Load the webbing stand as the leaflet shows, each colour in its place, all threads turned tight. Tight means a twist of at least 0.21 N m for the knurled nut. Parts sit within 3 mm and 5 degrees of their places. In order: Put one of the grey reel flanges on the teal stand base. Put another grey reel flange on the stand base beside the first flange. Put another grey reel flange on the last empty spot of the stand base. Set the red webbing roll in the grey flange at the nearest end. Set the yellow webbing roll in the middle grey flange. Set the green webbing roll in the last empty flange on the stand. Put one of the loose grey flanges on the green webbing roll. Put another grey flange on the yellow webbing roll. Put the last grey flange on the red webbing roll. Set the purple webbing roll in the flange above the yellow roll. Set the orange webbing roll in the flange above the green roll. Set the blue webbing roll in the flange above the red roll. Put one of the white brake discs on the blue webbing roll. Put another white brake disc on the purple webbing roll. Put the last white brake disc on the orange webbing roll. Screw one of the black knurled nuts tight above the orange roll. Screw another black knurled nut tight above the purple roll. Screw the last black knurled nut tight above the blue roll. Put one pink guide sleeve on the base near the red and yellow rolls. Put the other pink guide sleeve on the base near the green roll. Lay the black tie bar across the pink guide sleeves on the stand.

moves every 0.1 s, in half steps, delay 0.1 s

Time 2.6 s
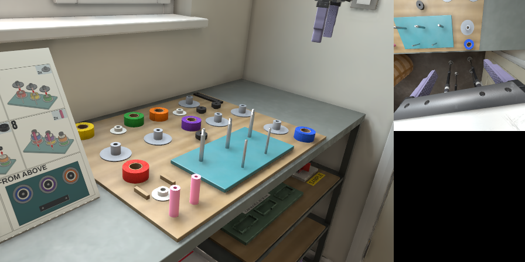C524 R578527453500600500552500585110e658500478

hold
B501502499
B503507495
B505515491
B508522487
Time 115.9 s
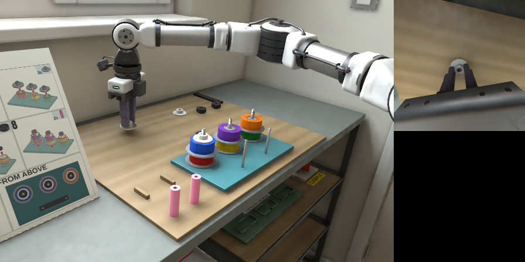C524 R464590456500600501533499594021e552531457

R599456471e591464541
R601458472498500499500e592468535
R601460472e587472528
R601460472e588470521
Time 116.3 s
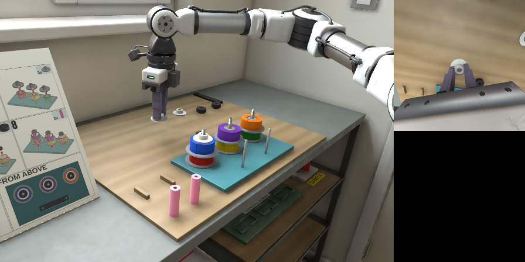C524 R485581449499600501533500594021e572524466

R602462470e586474516
R602464470e587478512
R602466470e587480507
R601470472e587482503
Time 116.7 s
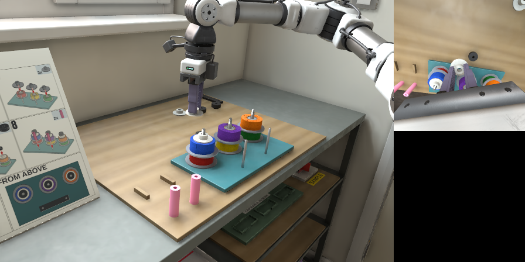C524 R507573443499600501533500595021e591518470

R595478473e584486499
R572496479e564494498
R545510487e537506499
R519510494e515508501
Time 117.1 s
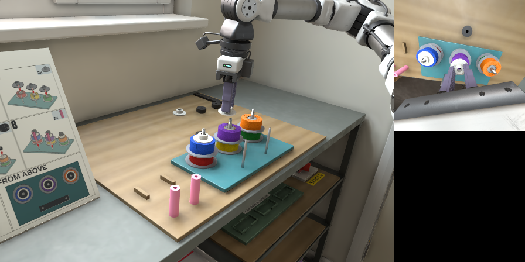C524 R525570438499600501533500595021e608515470

R505506498e504502500
R500502500
hold
hold
hold
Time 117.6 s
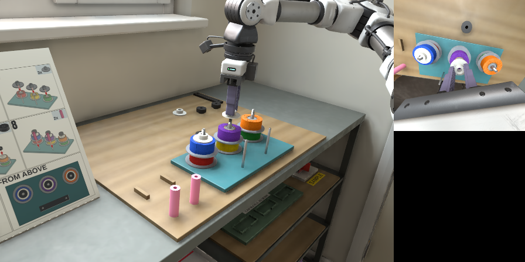C524 R527571437500600500533500595021e611516470

hold
R500504500
R500510500
R500518500
R500524500
R500524500
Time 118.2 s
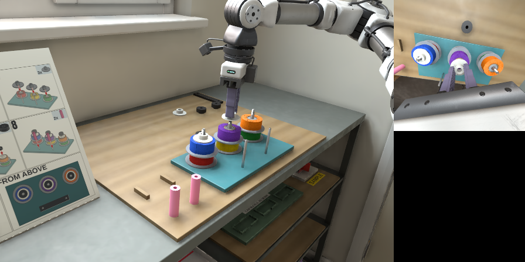C524 R527573437500600500533500595021e610517471

R500522500
R500514500
hold
R500500500
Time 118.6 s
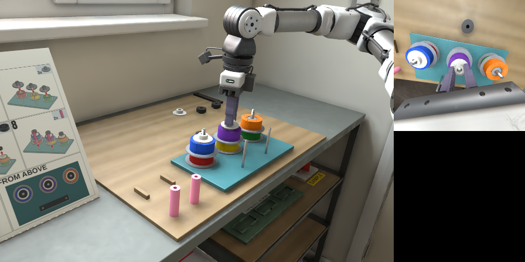C524 R527577437500600500533500595021e610519471

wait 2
R500502500
R500506500
R500508500
R500506500500500500517
R500504500
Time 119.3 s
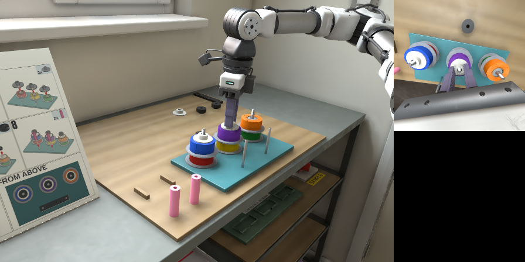C524 R527579437500600500533500595021e610520471

R500504500
hold
hold
hold
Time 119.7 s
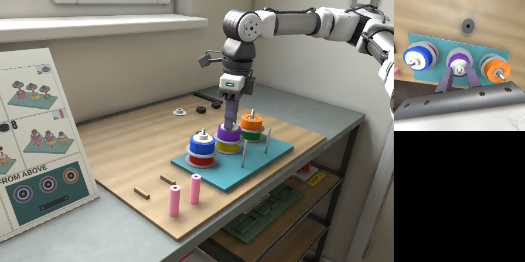C524 R527579437500600500533500594037e610520471

hold
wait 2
R498478504
R493458512
R478460543e493482496
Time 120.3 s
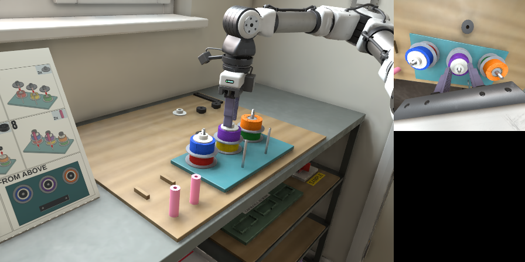C524 R526576438500600500533500595038e610520471

R462472573e485490499
R453488590e477502501
R450502596e469512504
R450512596e464514504
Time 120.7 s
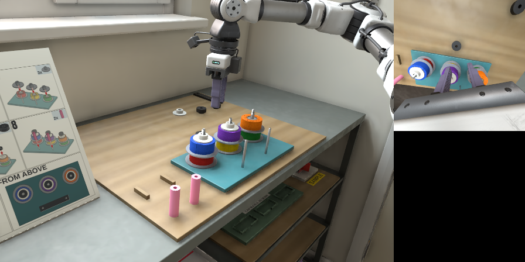C524 R518571454500600500533500594038e607518471

R450518596e460518504
R450526596e453520503
R451530594e452522502
R450534591e448528500
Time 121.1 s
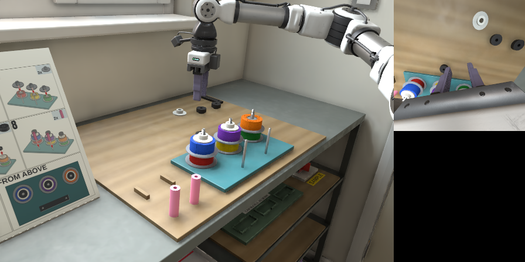C524 R507575475500600499533500594038e598522472

R451540589e443528497
R455550585e442528494
R461556574
R474552550
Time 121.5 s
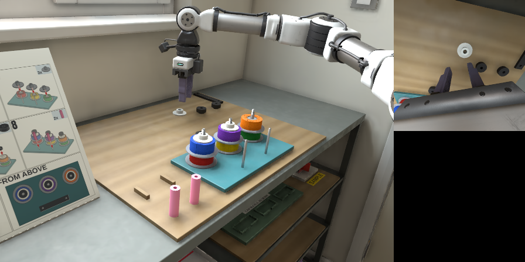C524 R497585494500600499533501594038e586527471

R486542522
R495524509
R499510502
hold
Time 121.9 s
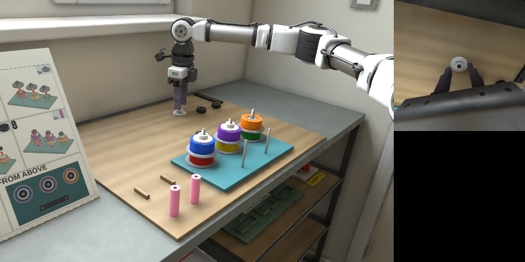C524 R495592499500600500533500594038e580533470

R500502500
hold
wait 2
R500504500
R500508500500502500500
